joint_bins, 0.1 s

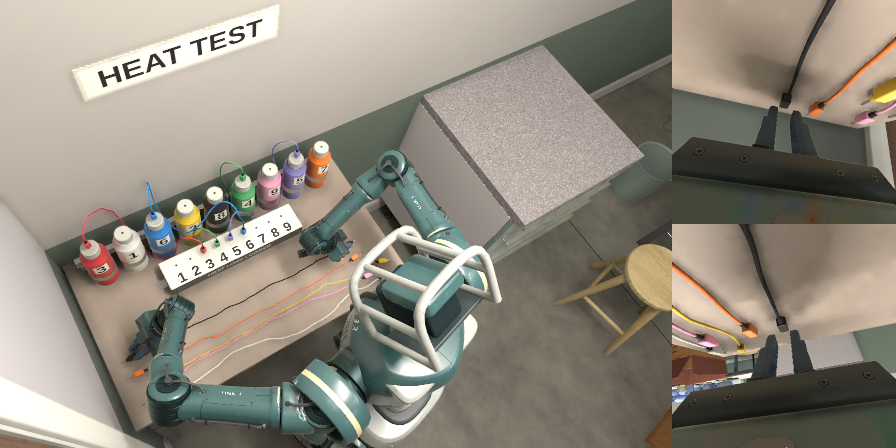R joints 87 24 -125 104 82 -97 7, 346 -233 40, -15 -65 -75, 97 -23 0, 19. L joints 85 44 -122 86 52 -81 -45, 504 420 39, 16 66 -73, -97 22 -1, 19. Torso joints 403. Base. Camera 47 435 1545, 21 -41 -89, -71 -69 15

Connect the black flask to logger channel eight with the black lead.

126 129 127 126 125 130 127 43 125 126 128 124 127 131 128 43 128 128 128 128
